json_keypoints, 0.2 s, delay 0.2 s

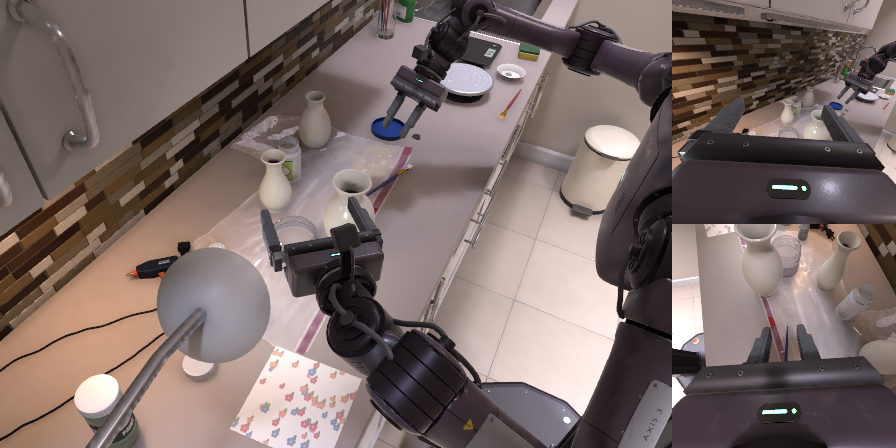R 572 -148 180, 20 68 -70, 98 -18 10, 35. L 513 326 344, 71 -70 -7, -70 -71 -4, 110. Camera 269 761 827, 30 -64 -71, -88 -47 4
{"right": {"points": [547.9, -229.5, 264.3, 545.0, -142.9, 176.8, 598.8, -152.8, 182.6]}, "left": {"points": [427.3, 409.1, 352.2, 467.6, 279.3, 340.7, 558.5, 372.0, 346.5]}}

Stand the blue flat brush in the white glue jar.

{"right": {"points": [569.4, -196.8, 228.2, 560.1, -132.8, 123.4, 613.5, -146.0, 125.1]}, "left": {"points": [426.9, 409.4, 352.2, 467.1, 279.4, 340.8, 558.1, 372.1, 346.7]}}
